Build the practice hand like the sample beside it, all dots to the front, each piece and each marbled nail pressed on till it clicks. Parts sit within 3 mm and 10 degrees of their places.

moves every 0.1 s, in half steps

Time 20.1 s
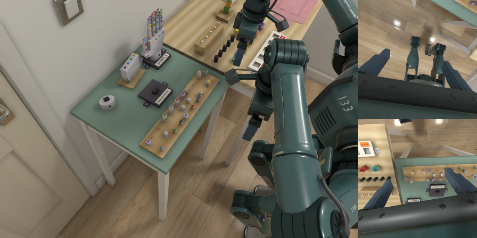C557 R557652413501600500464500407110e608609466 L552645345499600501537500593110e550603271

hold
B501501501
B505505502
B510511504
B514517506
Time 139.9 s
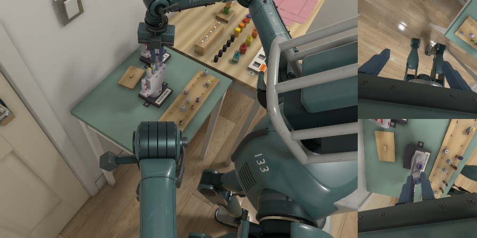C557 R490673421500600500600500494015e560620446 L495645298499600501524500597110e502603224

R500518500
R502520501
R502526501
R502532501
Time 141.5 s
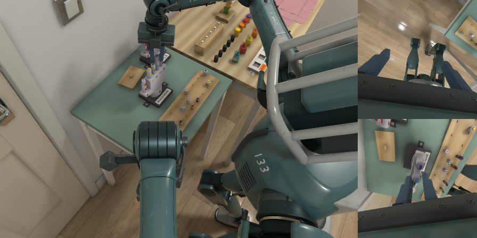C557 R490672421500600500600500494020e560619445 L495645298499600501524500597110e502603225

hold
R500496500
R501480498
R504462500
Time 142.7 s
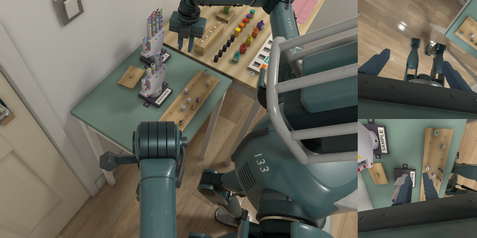C557 R516674435500600500595500470023e585631452 L495645298499600501524500597110e502603224

R579566543501538498500
R576570541500536500500
R573574537500530500500
R565580532501522498500
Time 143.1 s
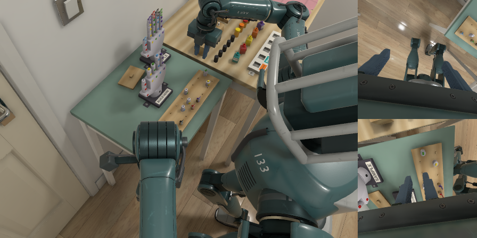C557 R531689443499600500585500448023e602646450 L495645298499600501524500597110e502603224

R555584528501512498500
R539578521500506500500
R521564512500502500500
R507540504
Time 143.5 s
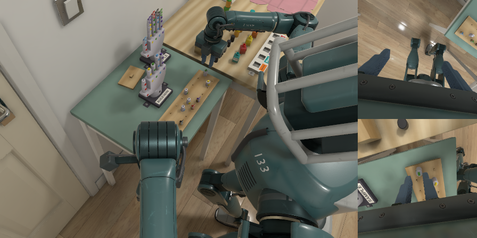C557 R538704446500600500583500444023e612653447 L495645298499600501524500597110e502603224

R502518501
hold
hold
hold
R499520495
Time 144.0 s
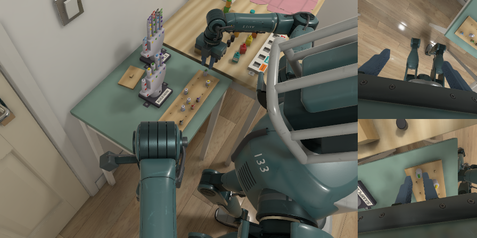C557 R538705446500600500583500444023e613653447 L495645298499600500524500597110e502603224

R500538488
R501546491
R500540496e493488503
R500528500e498484503
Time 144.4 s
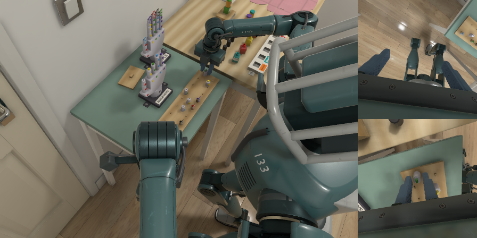C557 R538713445500600500583500444023e612651447 L495645298499600500524500597110e502603224

R500516500500500500477
hold
R500502500
hold
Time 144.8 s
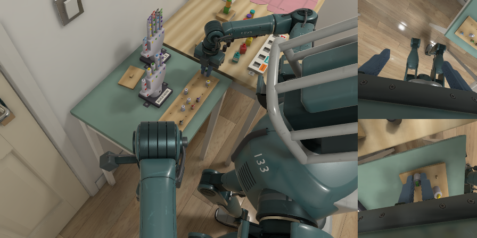C557 R538716445500600500583500444015e612650447 L495645298499600501524500597110e502603224

R500498500
R500486500500496500500
R496470500500490500500
R487456495500474500500
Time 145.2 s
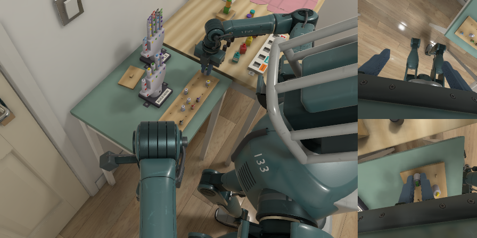C557 R538713445500600500584500446015e612650447 L495645298499600500524500597110e502603224

R478446487500458500500
R469444482498440499500
R463446480498428499500
R461448479501424498500
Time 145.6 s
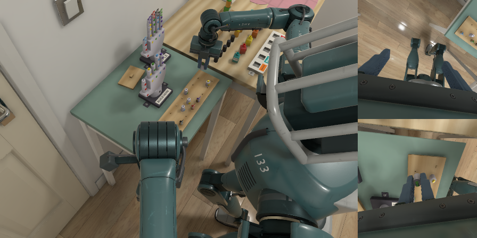C557 R532701442500600500599500483015e606647449 L495645298499600500524500597110e502603224

R461448479500422500500
R459450478500422500500
R458450480500422500500
R458452477500420500500
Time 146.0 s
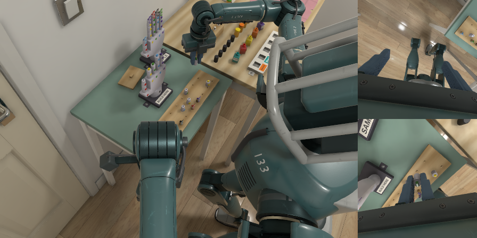C557 R524691437500600500592500538015e597642452 L495645298499600500524500597110e502603224

R458452477498420499500
R458454477498422499500e452466502
R458452477500422500500
R458452477502422501500
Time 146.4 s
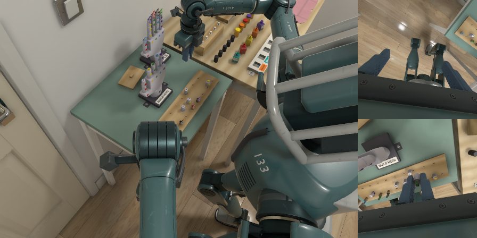C557 R515681433500600500557500582015e586636452 L495645298499600500524500597110e502603225

R459454475500422500500
R458456477498422499500
R456456476500422500500
R456456476500420500500
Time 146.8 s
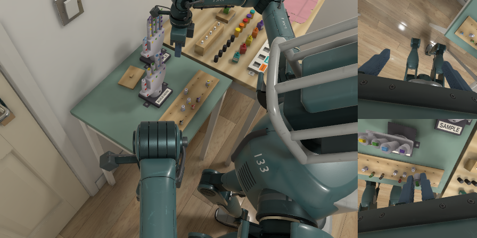C557 R506671428500600500504500600015e576630451 L495645298499600500524500597110e502603225

R456456476500420500500e450466486
R454458475500422500500e449466484
R453458474500422500500e449468481
R451464473500422500500
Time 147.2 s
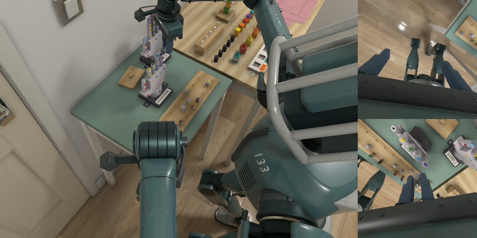C557 R497662423500600500450500586015e565623448 L495645298499600500524500597110e502603224

R451470473500426500500
R454492475500440500500
R461512479500456500500
R477532488500476500500
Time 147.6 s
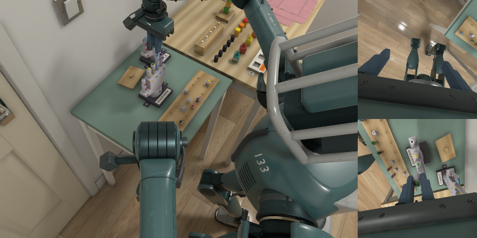C557 R488660418501600500418501557015e555621444 L495645298499600500524500597110e502603224

R493540496499490502500
R502530501
hold
hold
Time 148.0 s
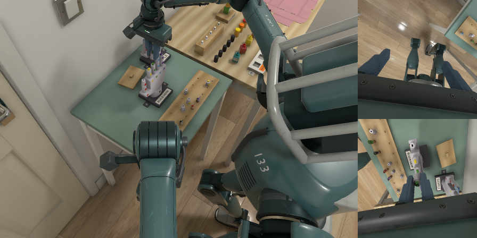C557 R487665417500600499415500553015e555623445 L495645298499600501524500597110e502603224

hold
R498510499500498500500
R498520499
R498526499
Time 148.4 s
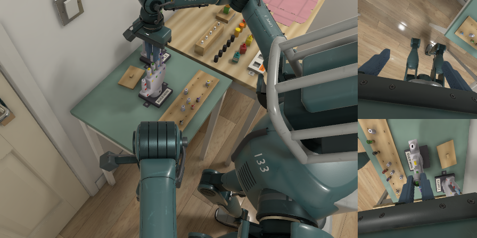C557 R486668417500600500415500552015e555624445 L495645298499600501524500597110e502603224

R500524500
R500520500
R500514500
R500512500
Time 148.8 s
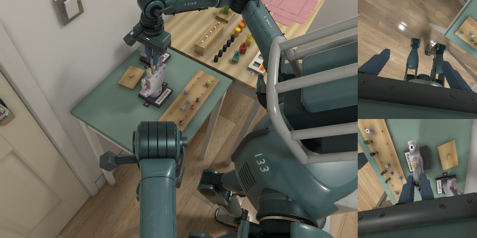C557 R486671417500600500415500552015e555626445 L495645298499600501524500597110e502603224

R500512500
R500516500
R500520500
R500528500e500502500
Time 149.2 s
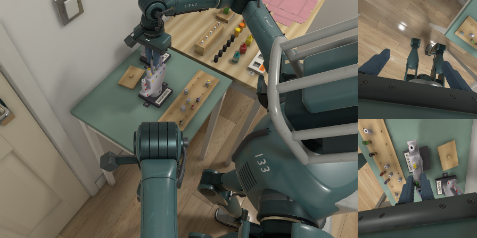C557 R486673417499600500415499552015e555626446 L495645298499600501524500597110e502603224

R500532500
R500534500
R500532500
R500522500
R500512500
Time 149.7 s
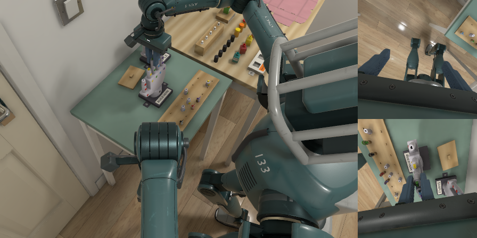C557 R486673417499600500415499552015e555625445 L495645298499600501524500597110e502603224

R500502500
R500494500
R500492500
hold
hold
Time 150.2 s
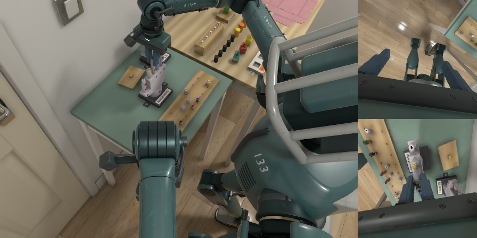C557 R486673417500600499415501552015e555626445 L495645298499600500524500597110e502603224

R501492498503500499510
R501492498503500499509
hold
hold
